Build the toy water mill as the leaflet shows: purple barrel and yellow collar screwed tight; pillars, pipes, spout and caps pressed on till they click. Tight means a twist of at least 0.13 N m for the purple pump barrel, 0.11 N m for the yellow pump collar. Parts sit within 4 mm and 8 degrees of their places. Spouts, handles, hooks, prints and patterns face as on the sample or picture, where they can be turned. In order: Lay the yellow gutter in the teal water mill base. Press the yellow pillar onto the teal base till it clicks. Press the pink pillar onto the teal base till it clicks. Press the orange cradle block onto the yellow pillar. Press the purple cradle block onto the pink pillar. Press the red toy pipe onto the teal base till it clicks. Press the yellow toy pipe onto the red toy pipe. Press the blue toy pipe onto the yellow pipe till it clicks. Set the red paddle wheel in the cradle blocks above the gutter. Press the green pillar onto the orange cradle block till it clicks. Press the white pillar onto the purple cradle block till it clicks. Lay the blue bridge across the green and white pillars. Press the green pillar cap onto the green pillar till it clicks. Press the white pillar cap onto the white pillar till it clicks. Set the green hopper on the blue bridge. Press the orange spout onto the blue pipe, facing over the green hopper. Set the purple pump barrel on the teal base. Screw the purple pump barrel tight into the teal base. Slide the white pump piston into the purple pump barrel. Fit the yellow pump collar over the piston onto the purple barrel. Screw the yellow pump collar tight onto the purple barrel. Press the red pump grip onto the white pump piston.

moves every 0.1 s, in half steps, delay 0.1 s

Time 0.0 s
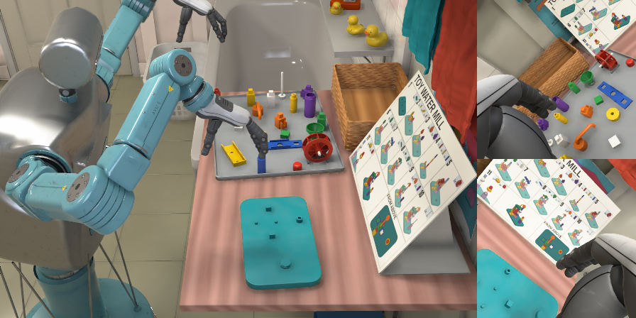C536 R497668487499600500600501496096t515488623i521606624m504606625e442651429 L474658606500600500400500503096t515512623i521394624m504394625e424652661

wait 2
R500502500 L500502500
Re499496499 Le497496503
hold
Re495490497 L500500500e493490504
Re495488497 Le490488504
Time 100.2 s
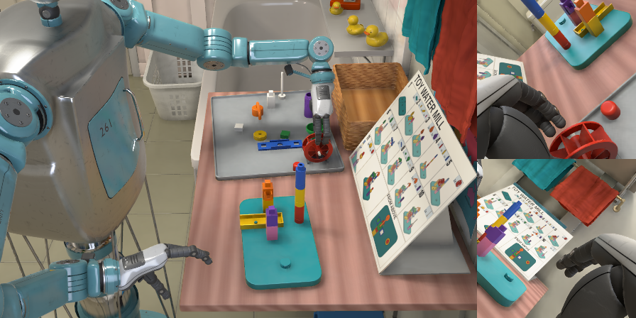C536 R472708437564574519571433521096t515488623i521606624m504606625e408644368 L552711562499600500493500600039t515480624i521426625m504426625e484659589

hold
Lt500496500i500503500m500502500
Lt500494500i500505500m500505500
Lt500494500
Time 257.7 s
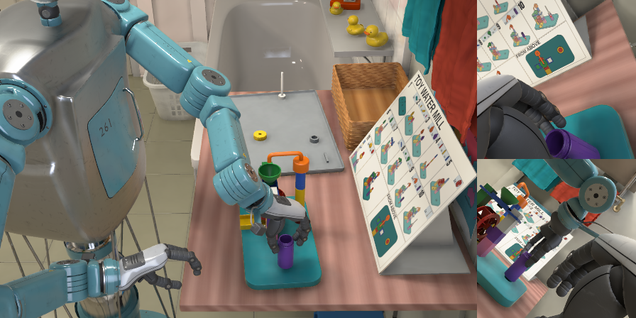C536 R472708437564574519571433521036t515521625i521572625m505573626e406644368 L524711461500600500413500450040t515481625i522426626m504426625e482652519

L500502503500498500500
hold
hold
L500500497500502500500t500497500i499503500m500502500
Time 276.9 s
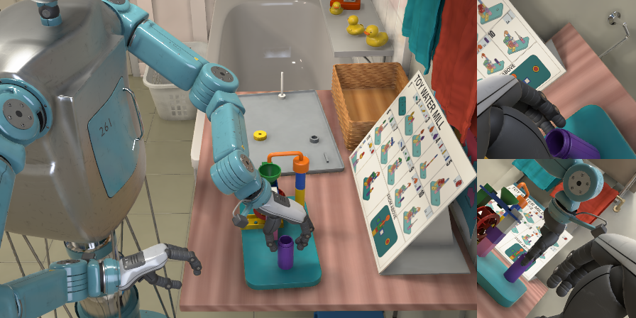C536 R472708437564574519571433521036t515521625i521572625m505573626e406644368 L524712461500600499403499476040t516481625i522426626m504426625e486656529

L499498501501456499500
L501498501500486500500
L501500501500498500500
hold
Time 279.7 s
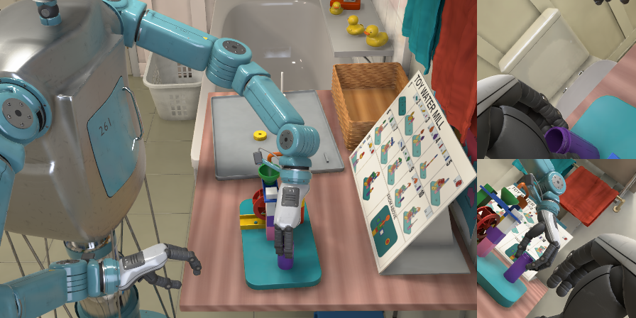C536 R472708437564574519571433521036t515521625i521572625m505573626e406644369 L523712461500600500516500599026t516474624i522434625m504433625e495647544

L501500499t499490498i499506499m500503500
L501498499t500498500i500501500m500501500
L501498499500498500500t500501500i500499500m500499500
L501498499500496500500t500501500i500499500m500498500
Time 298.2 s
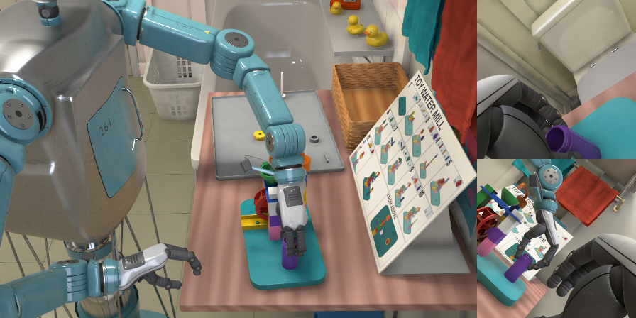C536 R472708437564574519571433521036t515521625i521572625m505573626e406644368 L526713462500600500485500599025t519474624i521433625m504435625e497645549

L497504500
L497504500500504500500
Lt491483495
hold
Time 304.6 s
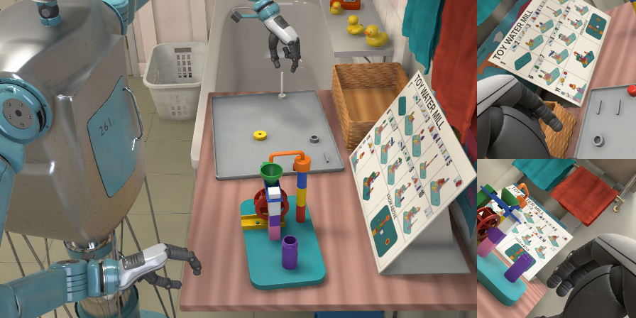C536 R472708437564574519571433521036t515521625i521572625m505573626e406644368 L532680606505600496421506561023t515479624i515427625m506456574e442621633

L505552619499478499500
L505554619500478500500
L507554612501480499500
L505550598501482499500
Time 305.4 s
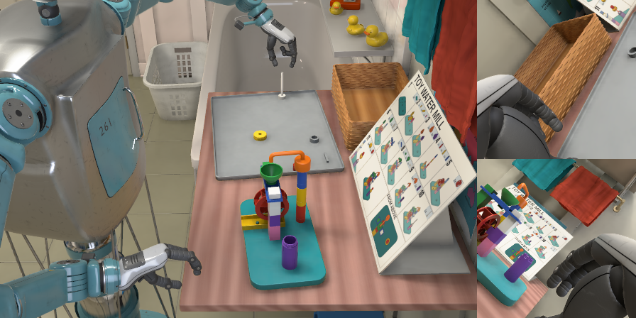C536 R472708437564574519571433521036t515521625i521572625m505573626e406644368 L533699646507600497408508538023t515479624i515427625m506456574e451627630

hold
hold
L499506499t500498500i500502500
L499510501t500495500i500505500
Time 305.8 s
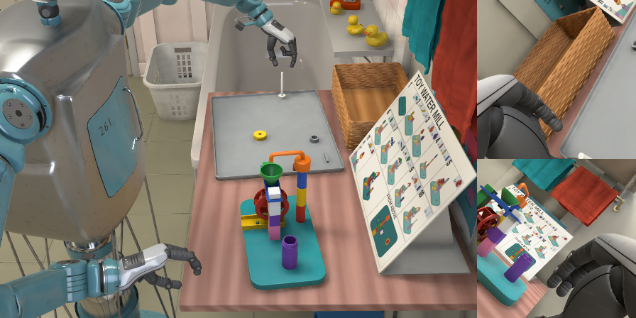C536 R472708437564574519571433521036t515521625i521572625m505573626e406644368 L534699648507600497408508538023t515479624i515427625m506456574e451627630

L499514501
L499514501t500496500i500505500
L497518500500498500500t500497500i500505500m500500501
L497522500t500497500
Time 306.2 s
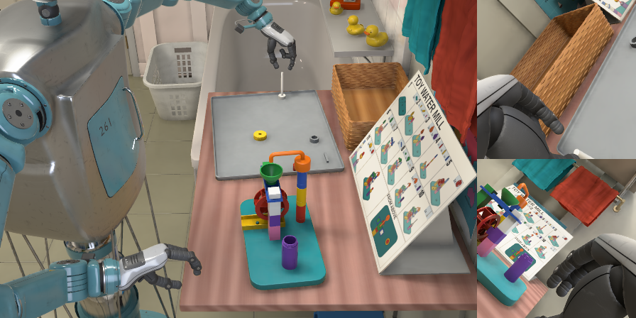C536 R472708437564574519571433521036t515521625i521572625m505573626e406644368 L533702648507600497408508538016t516475624i516432625m506457574e452628629

L499528501t500497500
L500530500t500496499i500504499m500500499
L500520500t499499500i499501500m500499500
L500508500t500497499i500504499m500500499
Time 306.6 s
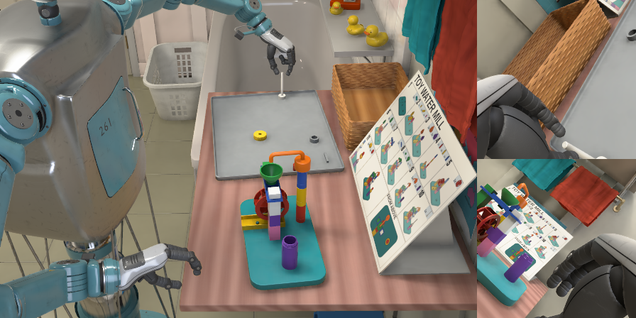C536 R472708437564574519571433521036t515521625i521572625m505573626e406644368 L533707648507600497408508537010t516471624i516436625m506457574e454631628

Lt500491498i501510497m500500497
Lt500500501i500501500m500500501
Lt500496499i500503499m500500499
Lt500501501i500499502m500500502
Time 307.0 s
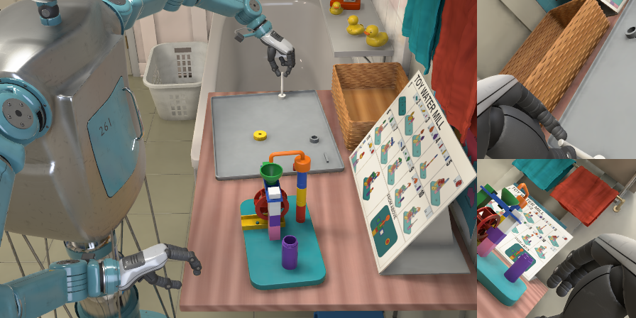C536 R472708437564574519571433521036t515521625i521572625m505573626e406644368 L533708648507600497408508537003t515467624i516441624m506456573e454631628

Lt500498501
Li500501501
Lt500497500i500504500
Lt500495500i500505500
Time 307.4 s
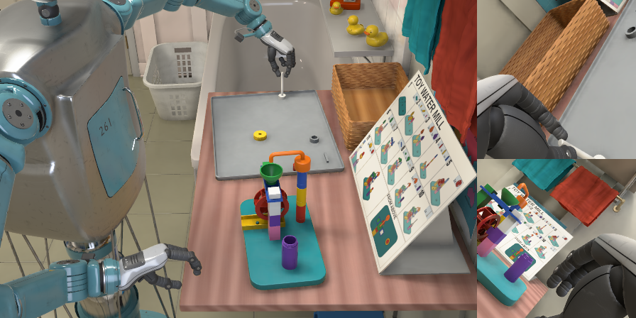C536 R472708437564574519571433521036t515521625i521572625m505573626e406644368 L533708648507600497408508537002t515466624i516442625m506457574e454631628

Lt500495500
Lt500498499i500502499
Lt500495498i501505498m500500498
Lm500500497
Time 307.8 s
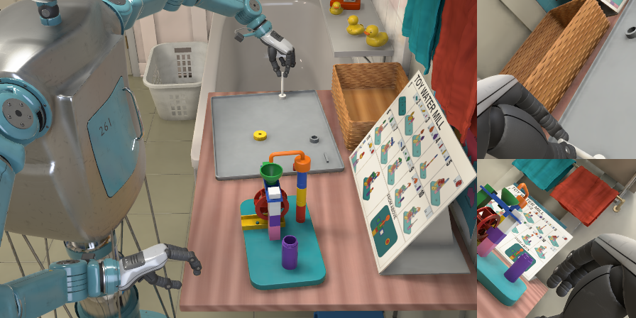C536 R472708437564574519571433521036t515521625i521572625m505573626e406644368 L533708648507600497408508537000t515464625i516444626m506456574e454631628

Lt500494498i501506498m500500497
L500486497m500500497
L503464495m500500497
L518444473t501495499m500500497
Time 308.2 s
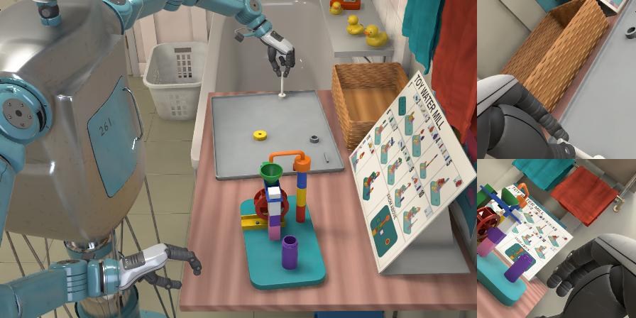C536 R472708437564574519571433521036t515521625i521572625m505573626e406644368 L533708648507600497408507537000t515463624i516445625m506456571e454631629

L540434440
L559438413m500500497
L564448400
L563460393
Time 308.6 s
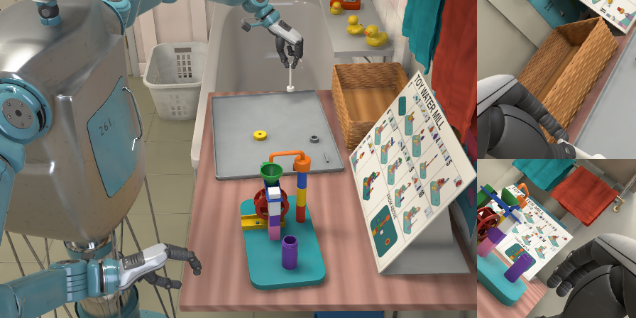C536 R472708437564574519571433521036t515521625i521572625m505573626e406644368 L540695637507600497408508537000t515463624i516445625m506456568e452626630

L560468390
L557472387
L553474383
L548478379
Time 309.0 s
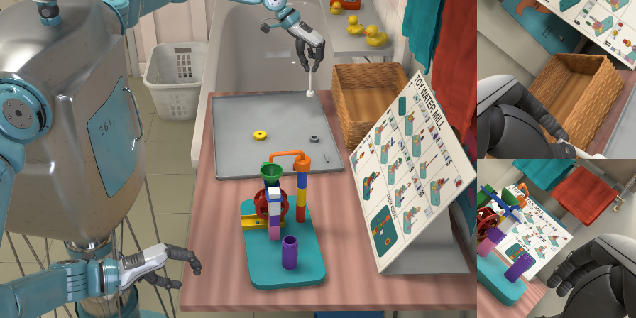C536 R472708437564574519571433521036t515521625i521572625m505573626e406644368 L553688614507600497408507538000t515463624i516445625m506456566e459626627

L541480378e553492469
L535480377e553488466
L530480374499500499500
L523484372
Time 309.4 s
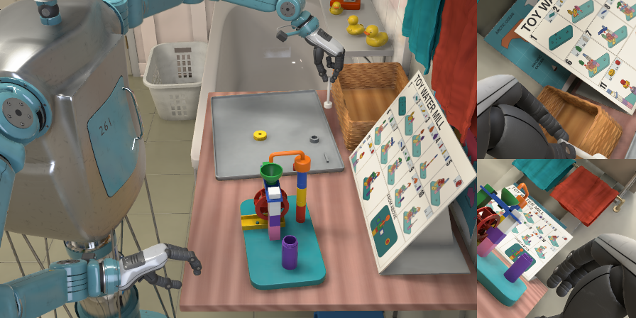C536 R472708437564574519571433521036t515521625i521572625m505573626e406644369 L562683588507600497408508538000t515463624i516445625m506456566e470624620

L516486371
L510486370
L501486370e550490447
L493488369
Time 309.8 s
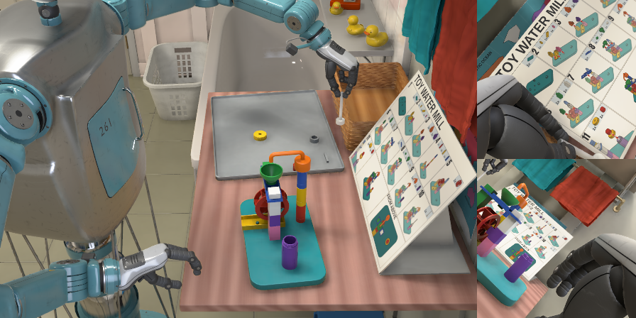C536 R472708437564574519571433521036t515521625i521572625m505573626e406644368 L566680561507600497408508538000t515463624i516445625m506456566e480624611

L486490370
L479492371
L472494372e539496436
L463496375e538494428
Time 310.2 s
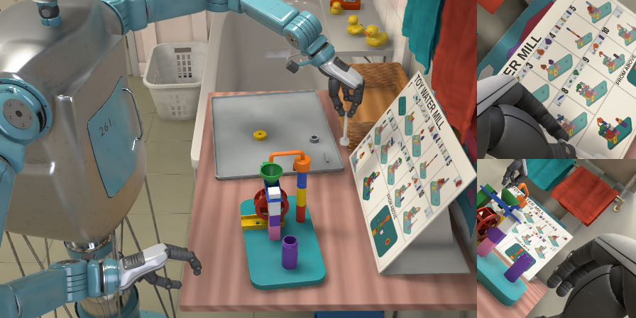C536 R472708437564574519571433521036t515521625i521572625m505573626e406644368 L564678533508600497408508538000t515463624i516445625m506456566e490623599

L456496376e534498427
L451498377e530502425
L446500382e527502419
L441500383e521502419
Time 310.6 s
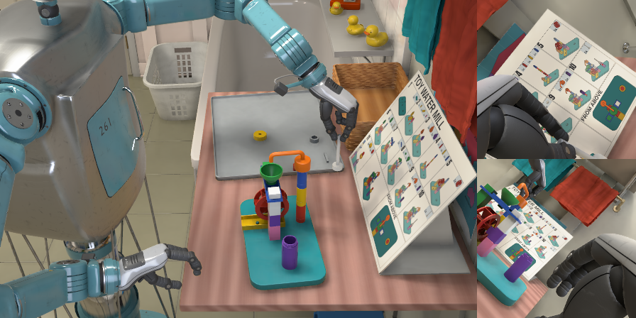C536 R472708437564574519571433521036t515521625i521572625m505573626e406644368 L555677507508600497408508538000t515463624i516445625m506456566e497623584

L435504386e517504415
L431510390e512508411
L429512397e506510411
L433516407e500512416
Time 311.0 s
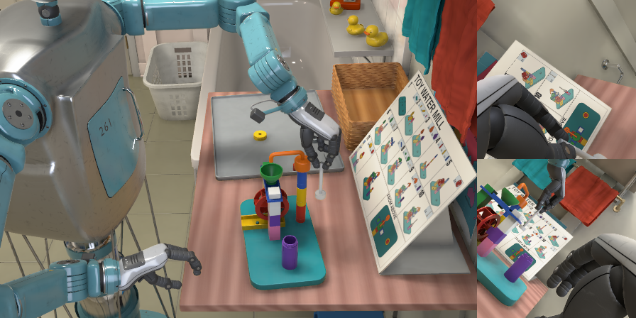C536 R472708437564574519571433521036t515521625i521572625m505573626e406644368 L542678483508600497408508537000t515463624i516445625m506456566e501623566

L441522422e497514428
L452524438
L463528453
L473522470
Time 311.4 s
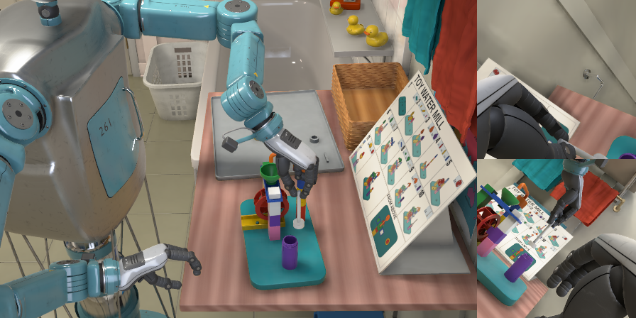C536 R472708437564574519571433521036t515521625i521572625m505573626e406644368 L529682466508600497408508537000t515463624i516445625m506456566e500626550

L489512488
hold
hold
Lt502494498
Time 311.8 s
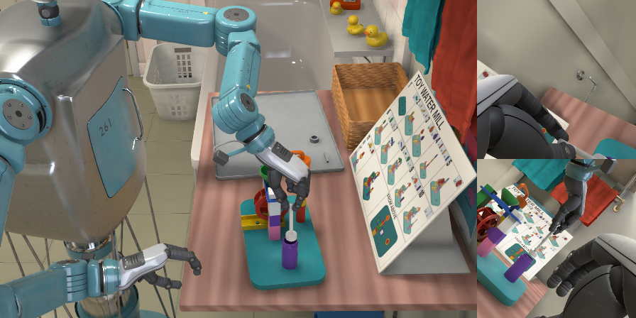C536 R472708437564574519571433521036t515521625i521572625m505573626e406644368 L526685462508600497408508537000t515463624i516445625m506456566e500628546

hold
L497504500
L496508501
L496508501
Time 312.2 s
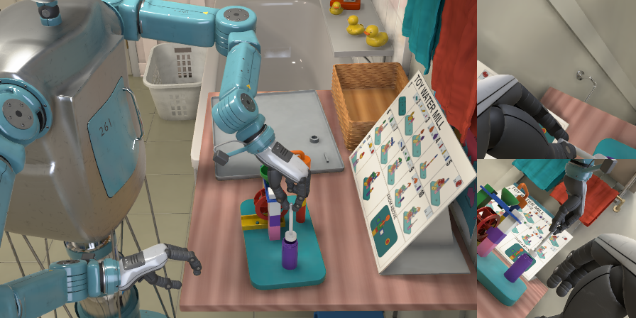C536 R472708437564574519571433521036t515521625i521572625m505573626e406644368 L526685462508600497408508538000t516463624i516445625m506456566e500629546

L499506501
L500506500
L500506500
hold
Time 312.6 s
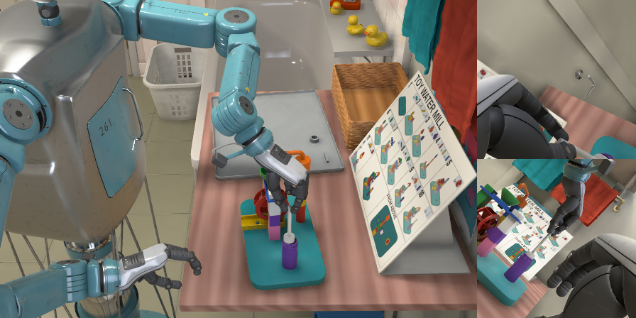C536 R472708437564574519571433521036t515521625i521572625m505573626e406644368 L525687462508600497408508538000t516463624i516445625m506456566e499630546

hold
hold
L501516501501500501500t500493498i501507498
L501532501t501487496i502513496
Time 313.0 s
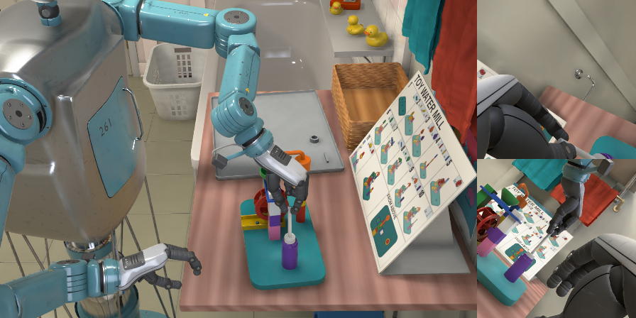C536 R472708437564574519571433521036t515521625i521572625m505573626e406644368 L525687462508600497408508538000t516463624i516445625m506456566e499630546

L501540501t502482493i503518493m500499499
L500544500m500499498
L500546500t502482493i503518492m500499498e495520494
L499548501m500500498e495518494
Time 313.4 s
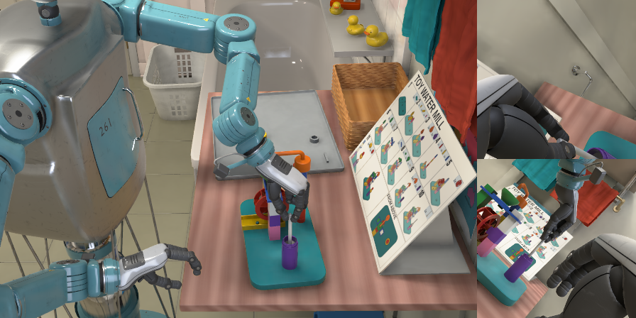C536 R472708437564574519571433521036t515521625i521572625m505573626e406644368 L525694462507600497408508538000t516462624i516446626m506455565e499634545

L501548501
L500548503
L500536503
L500522503503500500500
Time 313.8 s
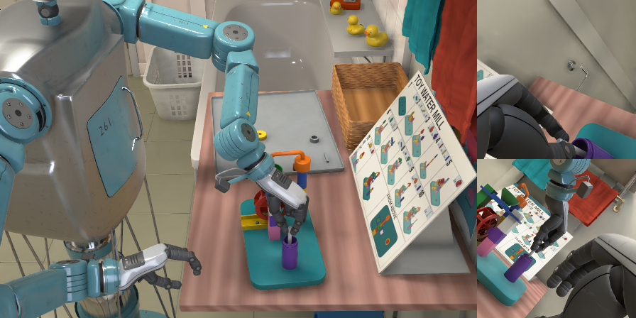C536 R472708437564574519571433521036t515521625i521572625m505573626e406644369 L525703462507600497408508538000t516462624i516446625m507455563e498638544

L500512503503500500500
L499502501
L499502501499500501500
hold
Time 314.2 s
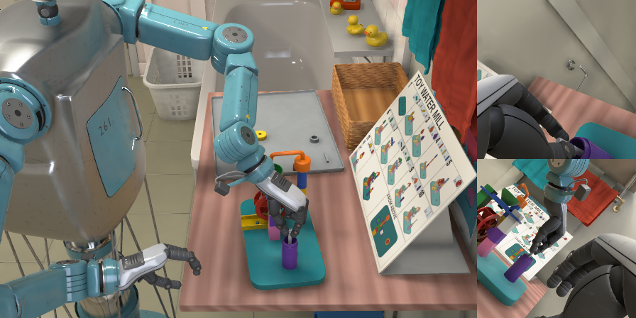C536 R472708437564574519571433521036t515521625i521572625m505573626e406644369 L525703462508600498408508538000t516462624i516446625m507455563e497638544

hold
Lt501487496i502514495
L501502501501500501500t501496499i501505499
Lt500501500i500499500
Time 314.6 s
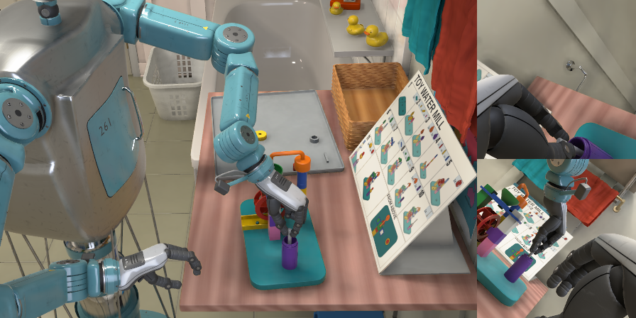C536 R472708437564574519571433521036t515521625i521572625m505573626e406644369 L525703462507600497408508538000t516462624i516445626m507455563e498638544

hold
L500500500t500501499i500498499
L500496500t500502500i500498500
L500486500t500506500i499493500m500500502
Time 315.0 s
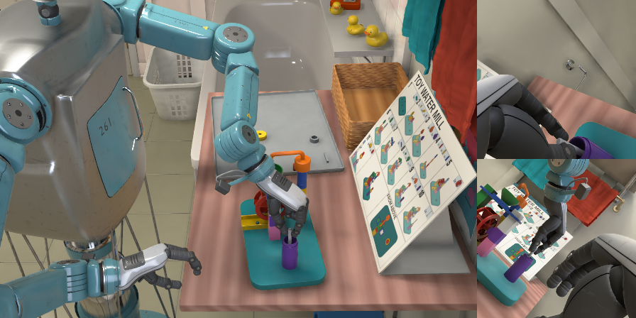C536 R472708437564574519571433521036t515521625i521572625m505573626e406644368 L525703462507600498408507538000t516464624i516443626m507455563e498638544

L499476501t500512501i499488500m500501505
L500472503t500516500i499484499m500501504
L500474503499498499500t500514500i500486500m500502505
L501484501i500491500m500502504
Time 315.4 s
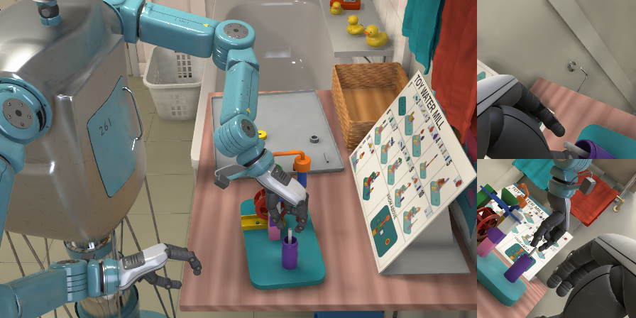C536 R472708437564574519571433521036t515521625i521572625m505573626e406644368 L525699462507600497408507538016t516475625i515432625m507456567e498636545

L500494500500500500500m500500506
L500500500
hold
hold
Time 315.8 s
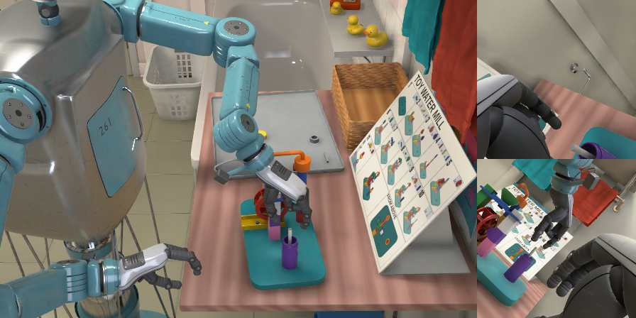C536 R472708437564574519571433521036t515521625i521572625m505573626e406644368 L525697463507600497408508537028t515483624i515423625m507457573e498635546

Lt500501500i500498500m500500501
Lt500507501i501491501m499499511
Lt500517501i503484501m498490531
Lt500524500i505477500m498462547
Lt500522498i505480498m498441538
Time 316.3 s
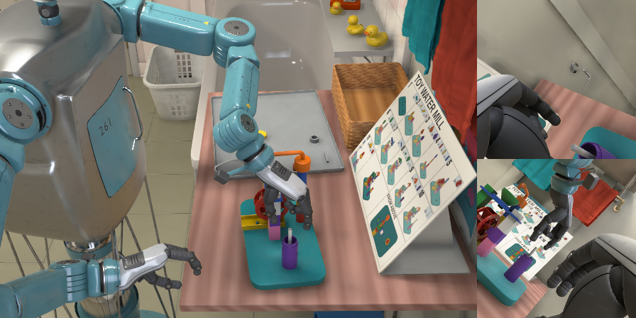C536 R472708437564574519571433521036t515521625i521572625m505573626e406644368 L525697463507600497408508537040t515490625i516414626m506456588e498635546

Lm500455520
Lm500474502
Lm500488499
hold
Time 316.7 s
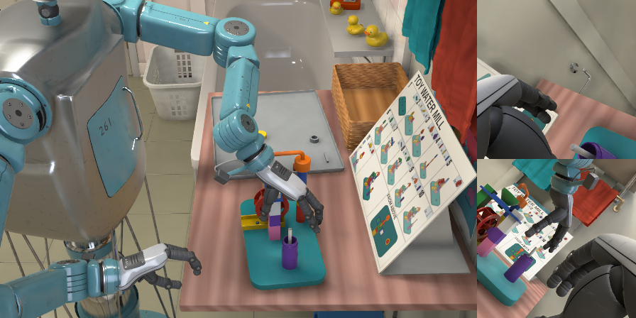C536 R472708437564574519571433521036t515521625i521572625m505573626e406644369 L525697463507600497408508537096t515512623i521394624m504400626e498635546

L500486503t500495501i500505501m500506500
L500464508500498500500t500489501i500511501m500511500e507472507
L499434525500496500500t500486501i500513501m500511500
L498410545501492501500t500487500i500512500m500511500
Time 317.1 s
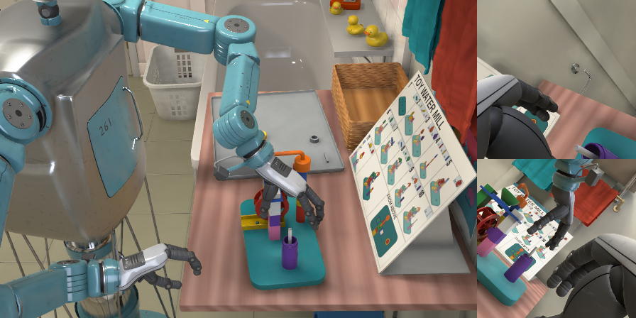C536 R472708437564574519571433521036t515521625i521572625m505573626e406644368 L525694463507600497407508537091t515507624i521400625m504402626e499633546

L496402568501490501500t500488500i500511500m500512500
L492410587501486501500t500488500i500511500m500512500e506444573
L490430606501484501500t500489500i500511500m500511500e500452586
L491450618503482503500t500495500i500502500m500501500e493470603
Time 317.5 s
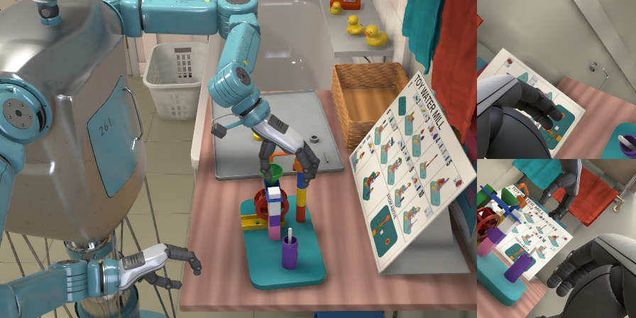C536 R472708437564574519571433521036t515521625i521572625m505573626e406644369 L524673479507600498404507529057t515489624i521417626m504418626e501620564

L490474627501480504500t500501500i500501500m500502500e484486608
L489494631501478504500t500502500i500501500e474492606
L489510631501478504500t500493499i500507499m500505499e466500609
L489524631503480503500t500498500i500502500m500502500e456512609
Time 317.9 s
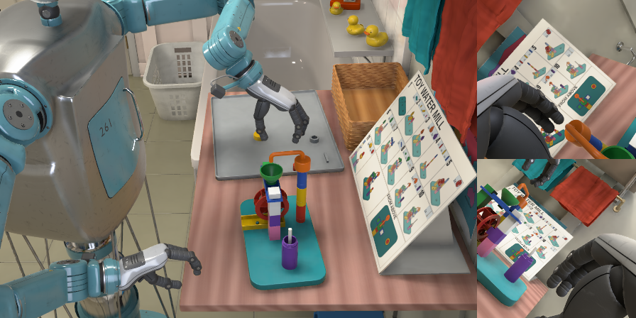C536 R472708437564574519571433521036t515521625i521572625m505573626e406644368 L522668502505600499402505517052t515487624i521420626m504420626e498618581

L490538627503480503500t500497500i500502500m500502500e447520609
L490546624500480503500t500501500i500499500m500499500e438518599
L489554620500480503500m500500499
L489558617501482501500m500499500
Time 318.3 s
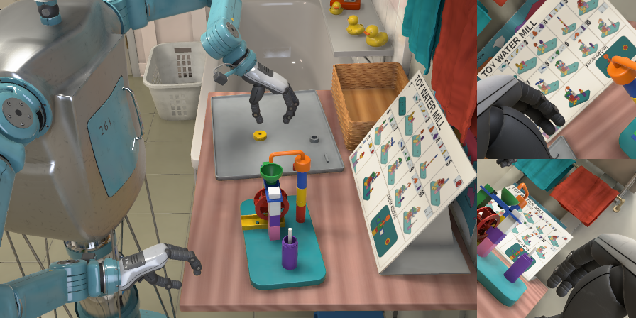C536 R472708437564574519571433521036t515521625i521572625m505573626e406644369 L519675529504600500400504502045t515483624i521424625m504423625e487621603

L490564614501482501500m500500501
L490570611500482503500
L490574608500484503500m500501500
L491576607501484501500
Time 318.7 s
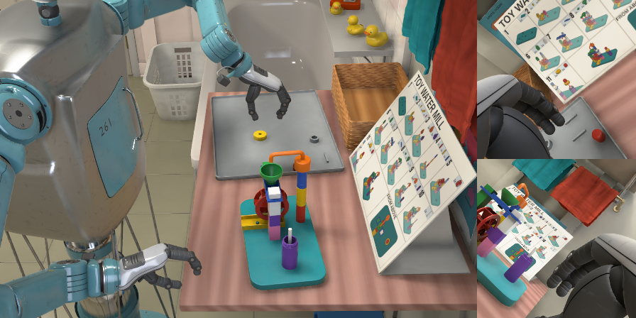C536 R472708437564574519571433521036t515521625i521572625m505573626e406644368 L517688553502600500401502489046t515484624i521423625m504422626e470626620

L491578604501484501500
L492580602500484503500
L492578593499484501500
L493572585500486500500
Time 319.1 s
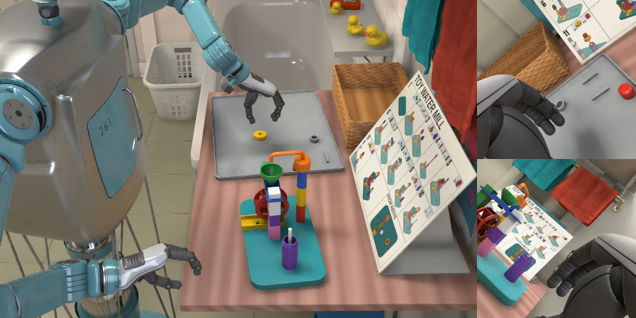C536 R472708437564574519571433521036t515521625i521572625m505573626e406644368 L515707578500600500403500476046t515484624i521423625m504423625e453628629

L495558566500490500500
L496542547501494501500
L498524528500496500500
L498510513
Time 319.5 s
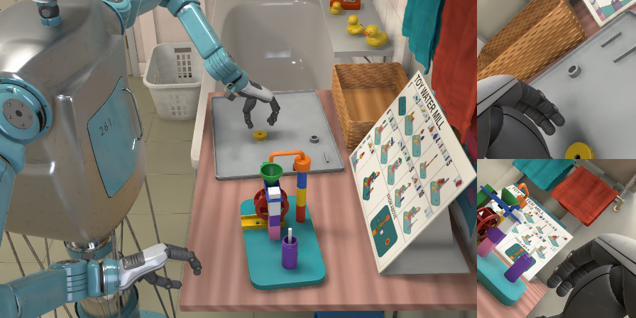C536 R472708437564574519571433521036t515521625i521572625m505573626e406644368 L514718591500600500405500470046t515484624i521423625m504423625e451629630

L500502503500498500500
hold
hold
hold
